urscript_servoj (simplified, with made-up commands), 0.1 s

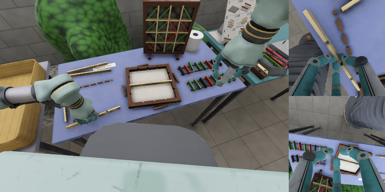R joints 94 51 -71 124 -125 135 115, 386 -234 280, 0 0 -100, 0 100 0, 20, tips 0 -18 147, 16 9 146, -16 9 146. L joints 57 64 -78 140 -148 108 69, 303 273 52, 0 0 -100, 88 48 0, 2, tips 0 11 146, 5 -6 144, -5 -6 144. Torso joints 378. Base. Camera 95 5 599, 54 4 -84, 7 -100 0
right: servoj([1.6492, 0.8955, -1.2443, 2.1726, -2.1867, 2.3618, 2.0115])
right: rq_move(219)
right: set_thumb([0.000, -0.018, 0.147])
right: set_index([0.016, 0.009, 0.146])
right: set_middle([-0.016, 0.009, 0.146])
left: servoj([0.9937, 1.1203, -1.3683, 2.4449, -2.5802, 1.8843, 1.1975])
left: rq_move(252)
left: set_thumb([0.000, 0.011, 0.146])
left: set_index([0.005, -0.006, 0.144])
left: set_middle([-0.005, -0.006, 0.144])
set_torso([0.378])
set_base([0.000, 0.000, 0.0000])

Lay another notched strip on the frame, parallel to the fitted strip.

right: servoj([1.6488, 0.8957, -1.2452, 2.1707, -2.1872, 2.3610, 2.0097])
right: set_thumb([0.000, -0.018, 0.146])
left: servoj([1.0815, 0.9936, -1.3663, 2.4071, -2.5581, 1.9860, 1.1853])
left: rq_move(211)
left: set_thumb([0.000, -0.015, 0.128])
left: set_index([-0.021, 0.012, 0.120])
left: set_middle([0.019, 0.011, 0.121])
